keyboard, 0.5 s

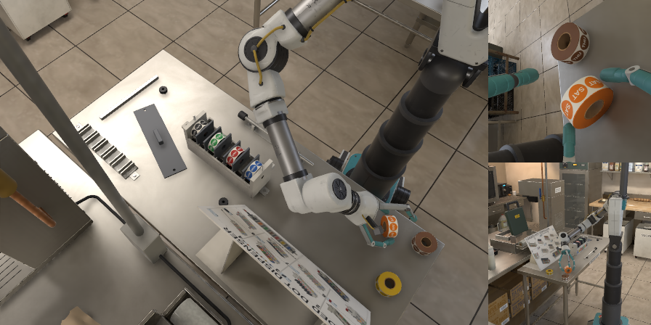R 413 952 342, 77 64 -1, -64 77 1, 79, tips 0 -46 199, 40 23 199, -40 22 199. Base. Camera 998, 1 88 48, 100 -1 0

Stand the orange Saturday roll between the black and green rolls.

> a4 r1 s2 x24 thumb 0 14 0 index -11 -7 0 middle 11 -5 0
